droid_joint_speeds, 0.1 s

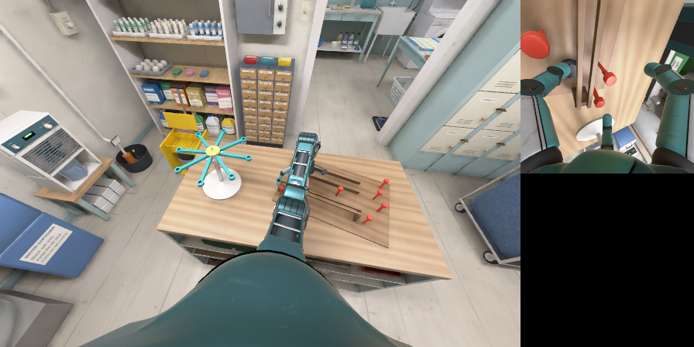R joints 15 44 66 -9 -99 -157, 545 -120 889, -37 25 -90, -67 60 44, 120, tips 0 -68 152, 59 34 152, -59 34 152. Torso joints 655. Base. Head 3 52. Camera 105 4 1543, 62 4 -79, 6 -100 0

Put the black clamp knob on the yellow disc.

[0.04, -0.02, -0.02, 0.09, 0.02, -0.01, 0.18, 0.000, 0.000, 0.000, 0.000, 0.000, 0.000, 0.000, 0.000, 0.000, 0.000, 0.000, 0.000, 0.00, 0.00, 0.00]
